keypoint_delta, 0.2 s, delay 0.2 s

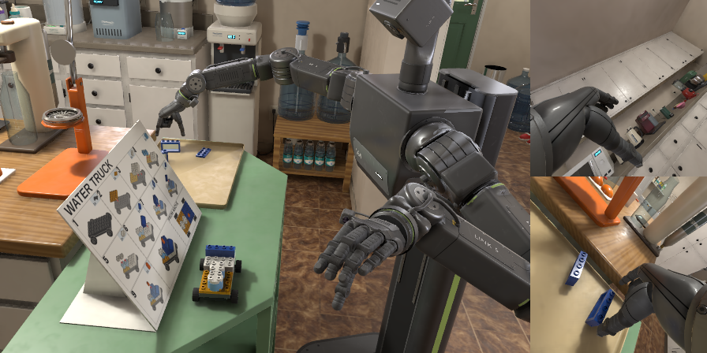R -296 616 1438, 0 100 0, -100 0 -7, 51, tips 13 -4 105, 13 83 106, 5 36 62, -8 34 56, -18 33 50. L 91 352 401, -52 50 -69, 30 87 40, 81, tips 13 10 103, 18 -89 104, 3 -90 105, -11 -90 102, -24 -88 86. Base. Camera 690, 2 47 88, 100 -4 0

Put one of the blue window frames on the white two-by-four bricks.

R500513499496499499505499499t500500500i500500500m500500500r499500500l501500499 L500500500t500500500i500500500m500500500r500500500 B500500500
